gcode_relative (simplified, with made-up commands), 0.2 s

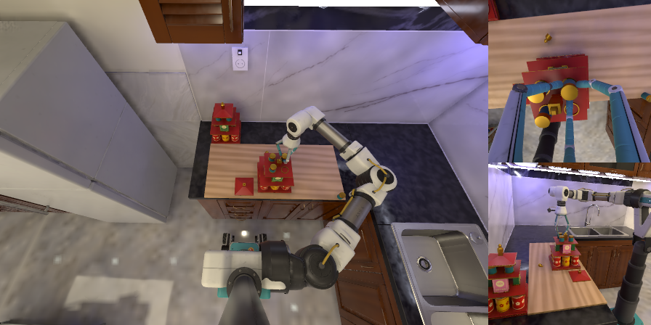R 549 -217 232, 1 0 -100, -57 -82 -1, 34, tips 0 -23 199, 19 12 200, -21 12 199. Base. Camera 42 -7 1133, 46 2 -89, 2 -100 0

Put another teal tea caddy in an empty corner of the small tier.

G91 G1 X0.1 Y-0.2 Z13.5 A0.0 B0.0 C0.0 S46.1
M100 (thumb) 0.0 -7.4 0.7
M100 (index) 7.4 3.4 0.5
M100 (middle) -7.0 3.7 -0.1
